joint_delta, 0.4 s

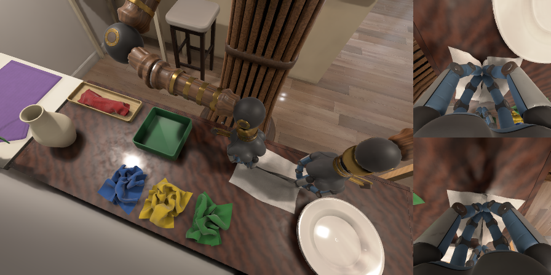R joints 26 55 -102 105 54 -80 -51, 507 91 57, 0 16 -99, -70 71 12, 3, tips 0 -12 180, 13 0 180, 0 11 180, -13 0 180. L joints 67 82 -126 116 71 -54 -82, 511 309 57, 0 -16 -99, 72 69 -11, 8, tips 0 14 177, 13 -1 176, 0 -14 176, -13 0 176. Torso joints 453. Base. Camera 818 41 745, -44 -15 -88, -36 93 2

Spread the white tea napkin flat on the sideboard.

R501502498502487504502497t500508497i491500496m500490496r509500496 L498498500496501501498499t500500500i499500500m500501500r500500500 B500500500
